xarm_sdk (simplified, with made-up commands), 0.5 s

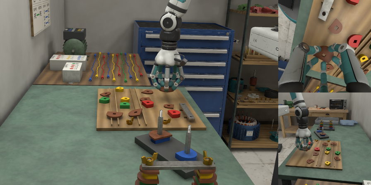R 437 -200 70, 0 0 -100, 88 -48 0, 43, tips 0 -30 146, 29 -10 146, 19 24 146, -19 20 145, -28 -6 145. Base. Camera 671 1071 451, -9 -95 -31, -100 9 4
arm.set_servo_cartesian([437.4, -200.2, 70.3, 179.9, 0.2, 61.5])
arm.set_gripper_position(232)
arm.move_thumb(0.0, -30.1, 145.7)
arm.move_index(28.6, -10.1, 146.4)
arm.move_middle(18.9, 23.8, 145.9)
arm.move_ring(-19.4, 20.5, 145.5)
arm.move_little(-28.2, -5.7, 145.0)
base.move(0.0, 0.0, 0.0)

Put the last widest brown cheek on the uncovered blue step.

arm.set_servo_cartesian([441.3, -156.7, 146.2, 179.9, -0.1, 66.1])
arm.set_gripper_position(153)
arm.move_thumb(0.0, -22.3, 142.4)
arm.move_index(15.4, -4.9, 140.7)
arm.move_middle(9.9, 14.0, 140.6)
arm.move_ring(-9.4, 13.4, 140.8)
arm.move_little(-16.9, -5.7, 140.3)
